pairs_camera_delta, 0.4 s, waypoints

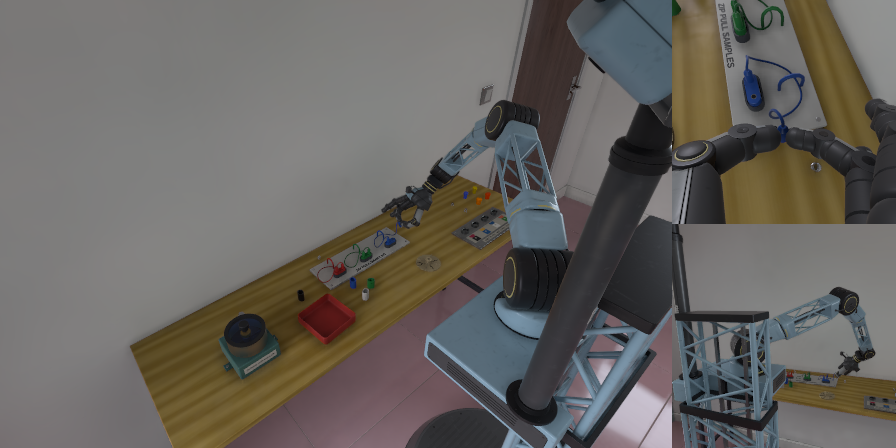R 273 -4 1661, -59 76 26, -38 -55 75, 4, tips 0 -15 158, 30 95 176, 0 12 161, -30 97 176. Base. Camera 1051, -5 -81 -59

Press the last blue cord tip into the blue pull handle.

position x=-20 y=+4 z=-10 rotation rx=-9.5 ry=-11.8 rz=+14.9 grip=-4 thumb thumb_x=+0 thumb_y=+13 thumb_z=-8 index index_x=+0 index_y=+0 index_z=+0 middle middle_x=+0 middle_y=-20 middle_z=-13 ring ring_x=+0 ring_y=+0 ring_z=+0 | base forward=+0 left=+0 turn_left=+0.0
